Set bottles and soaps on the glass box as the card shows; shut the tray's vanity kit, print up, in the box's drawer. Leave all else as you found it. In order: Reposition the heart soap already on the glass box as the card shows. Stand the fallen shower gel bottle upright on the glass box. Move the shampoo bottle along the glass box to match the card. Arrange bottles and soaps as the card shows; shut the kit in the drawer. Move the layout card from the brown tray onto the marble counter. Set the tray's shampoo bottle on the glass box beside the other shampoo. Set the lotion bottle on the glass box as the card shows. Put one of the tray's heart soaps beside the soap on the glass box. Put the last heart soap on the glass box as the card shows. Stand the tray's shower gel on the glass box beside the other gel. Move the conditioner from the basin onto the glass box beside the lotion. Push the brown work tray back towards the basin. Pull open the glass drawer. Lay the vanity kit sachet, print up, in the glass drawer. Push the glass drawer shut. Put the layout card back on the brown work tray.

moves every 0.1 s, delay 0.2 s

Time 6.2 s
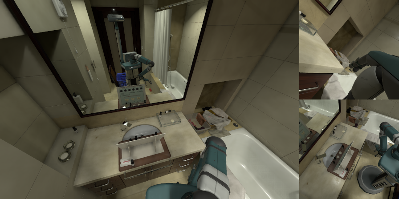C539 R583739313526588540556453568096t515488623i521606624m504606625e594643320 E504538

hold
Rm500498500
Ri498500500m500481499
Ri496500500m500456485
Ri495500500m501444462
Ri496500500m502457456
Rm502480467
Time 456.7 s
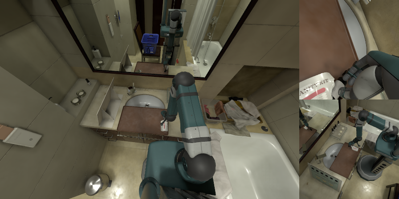C555 R537731352523597495463514592016t515531624i521563626m504562625e539587334 E508555

hold
hold
R501502500
R502505500500501500500
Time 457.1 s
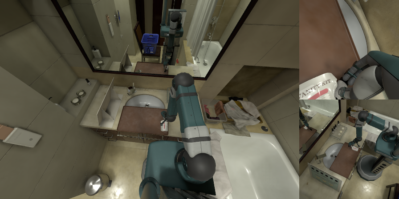C555 R537732352522597494464513592016t515531624i521563626m504562625e539588334 E508555

R502508499
R502510498
R502512498m500501501
R503512497
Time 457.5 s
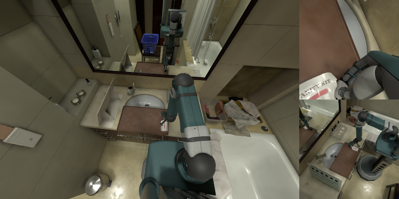C555 R538734353521598496465512593013t515531624i521560624m504560624e540590336 E508555

R504512497i500504501m500504502
R504513496i500505502m500505503
Ri500506502
Rt500502500i500503501m500503502
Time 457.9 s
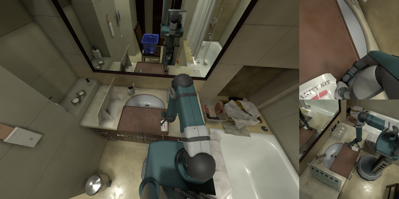C555 R537734354521598496465511593013t515531624i521559624m504560623e540591336 E508555

R504514497t500507498i500499500m500501501
Rt501512497i500496499m500499501
hold
Rt501511497m500500501
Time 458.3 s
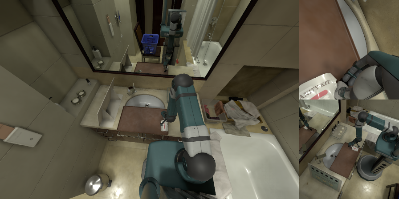C555 R537734354521598496465512593010t515533623i521558623m504559623e540591336 E508555

Rt501506499
Rt500500501i500503502m500504503
Rt500496502i500505503m500506504
R501512498t500494503
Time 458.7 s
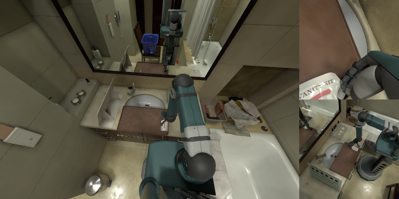C555 R538734353522598495465512593000t516543621i521553622m504555621e540591336 E508555

Rt499493503i500507503m500507504
Rt499492503
Rt499491503
R500501501500500500500i500508503
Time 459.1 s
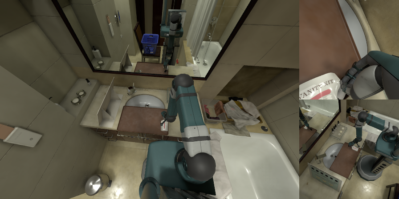C555 R538734353522598495465512593000t516543621i521553622m504554621e540591336 E508555

R500501499499500500500t499490503
R500499498t500496501i500505502m500504503
R500493497t500496501i500507502m500506503
R500490498501501501500m500506502
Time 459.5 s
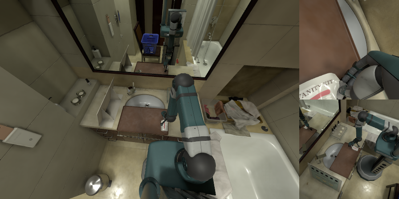C555 R538733352522598494465513593010t515534624i521560625m504560625e540589335 E508555

R500492498503503502500i500502500m500503500
R501494496507507504500t500499500
R501493494511510507500m500499500
R501492492513511509500m500499500
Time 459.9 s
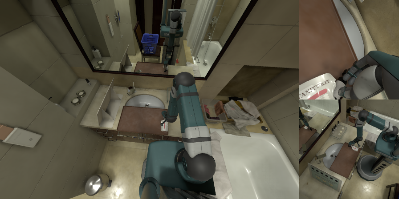C555 R538729351517599500471505596016t515531625i521563625m504563625e540588334 E508555

R501492491514511510500
R501494492513510509500
R501496495510507507500
R501498497506504504500
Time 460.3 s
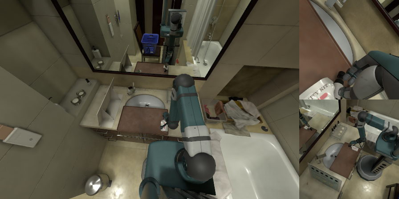C555 R538726349505598517487484598016t515531624i521563625m504563625e541593336 E508555

hold
hold
hold
hold
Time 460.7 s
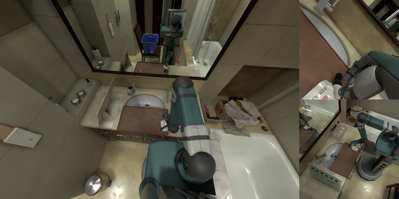C555 R538726348503598521489480597016t515531624i521563625m504563625e542596337 E508555

hold
Rt500495501i500508501m500502500
Rt500476502i501529500m500518501
Rt499453496i500549493m499543497
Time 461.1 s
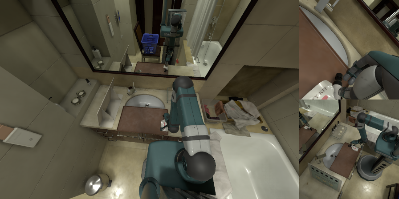C555 R538726348503598521489480597017t515531625i521564625m504563625e542596337 E508555

Rt500442484i500553485m500555489
Rt499454481i500541482m500546485
Ri500523486
Rt501490492m500514490
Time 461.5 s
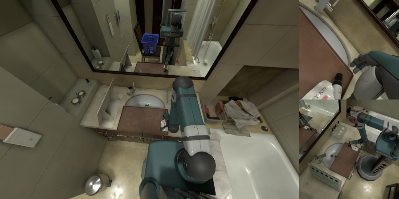C555 R538726348503598521489480597096t515474615i521620614m504616618e542596337 E508555

Rt501496496m500507494
Rt501499499i500499501m500502499
R500499500t500508507i500488510m500489509
R500497500t500512510m500489510
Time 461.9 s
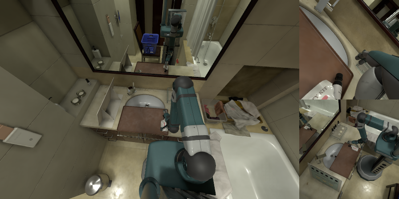C555 R538726348503598521489480597096t515464607i521630607m504629609e542596337 E508555

R500502500501500501500t500512509i500487510m500488509
R500512499t500509505i500486509m500488508
R500514500500500500500i500487508m500488507
R500507500t500504502i500486506m500488505
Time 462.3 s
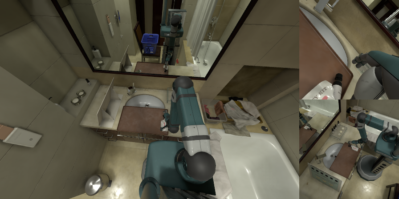C555 R538727348503598521490479597096t515476617i521615619m504615620e541598337 E508555

Rt500503502i500487503m500488502
Rt500505503i500495502m500490501
Rt500508504i500498499m500494500
Rt500512504i500499499
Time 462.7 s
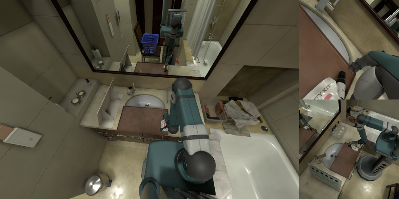C555 R538729348503598521489479597096t515482620i521599626m504600625e541600338 E508555

Rt500512503i500498499
Ri500501499
R500501500t500502501i500499500m500499500
R500505500500501501500t500501500i500499500m500500501
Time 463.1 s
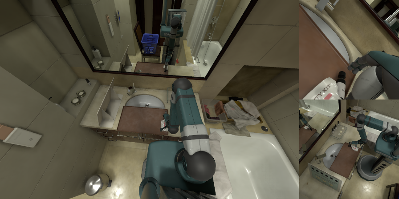C555 R538729348503598521489479597088t515495624i521598625m504598625e541600338 E508555

R501509499i500499500
R501511499500502502500
R501511499500502502500
R501508499m500500499
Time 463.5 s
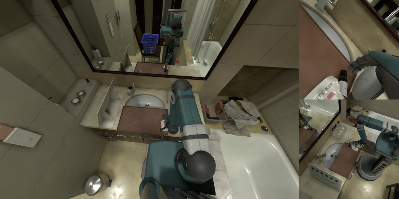C555 R538732348501598521492479597087t515496624i521597626m504598626e542603338 E508555

hold
hold
hold
hold
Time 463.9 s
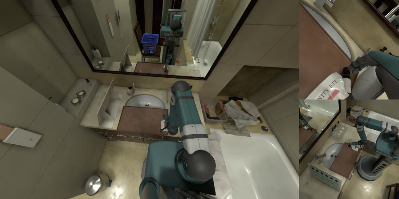C555 R538734348501598521493479598087t515496624i521598625m504598625e542605338 E508555

hold
R500502499
R501504498
R501505497
R501505498
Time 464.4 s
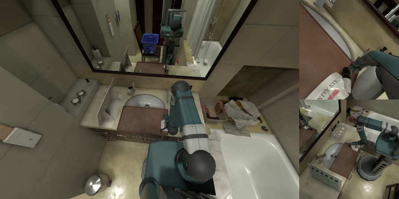C555 R538735347501598521493479598087t515496624i521598625m504598625e542606339 E508555

hold
hold
R500500500
hold
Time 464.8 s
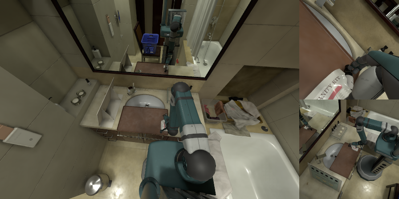C555 R538737347501598521493479598087t515496624i521598625m504598625e542608339 E508555

hold
hold
hold
hold
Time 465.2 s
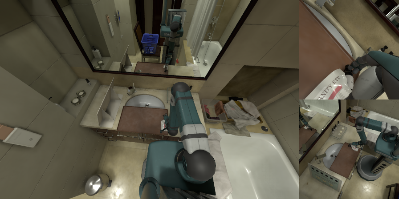C555 R538737347501598521493479598087t515496624i521598625m504598625e542608339 E508555

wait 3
R500502500
R500506500
R500510500
R501512500
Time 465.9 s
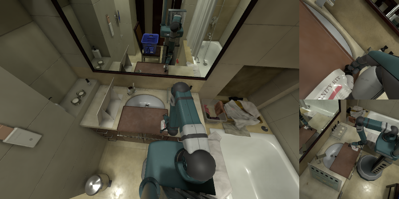C555 R538737347501598521493479598087t515496624i521598625m504598625e542609339 E508555

R501513500501500500500
R500513500t500500501
R500514500m500499501
hold
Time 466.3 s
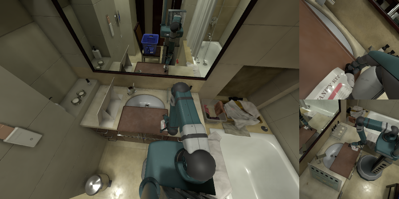C555 R538738347501598519493481598087t515496624i521599625m504599625e542608339 E508555

Rt500499500i499498500
Rm500498500
hold
R500514499
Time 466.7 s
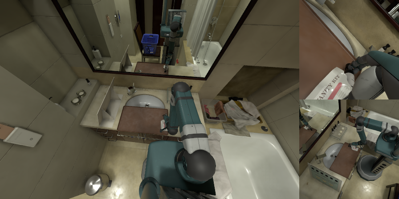C555 R538738347501598518493482598087t515496625i521599625m504599625e542608339 E508555

R500515499m501498500
Ri499497501
Rm501497500
R500514499
